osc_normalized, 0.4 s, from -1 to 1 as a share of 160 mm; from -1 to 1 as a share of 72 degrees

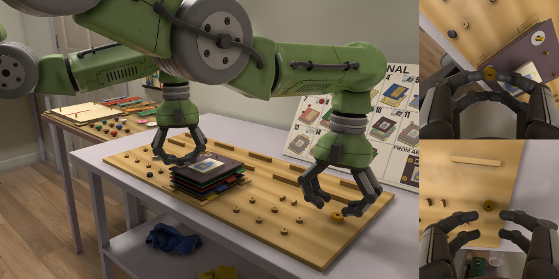R 458 -282 845, -9 -1 -100, 13 -99 0, 32, tips 18 -24 131, 18 24 131, -18 24 130, -18 -23 131. L 360 42 871, -4 -7 -100, 79 -61 1, 17, tips 18 18 131, 18 -16 131, -18 -7 127, -18 5 127. Base. Camera -100 -529 1183, 66 68 -33, 71 -70 -2

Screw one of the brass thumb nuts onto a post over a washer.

[0.000, 0.000, 0.000, 0.000, 0.000, 0.000, 0.49, 0.000, 0.000, 0.000, 0.000, 0.000, 0.000, 0.000, 0.000, 0.000, 0.000, 0.000, 0.000, -0.026, 0.040, -0.001, 0.004, 0.005, -0.327, 0.96, 0.000, 0.000, 0.000, 0.000, 0.000, 0.000, 0.000, 0.000, 0.000, 0.000, 0.000, 0.000, 0.000, 0.000, 0.000]
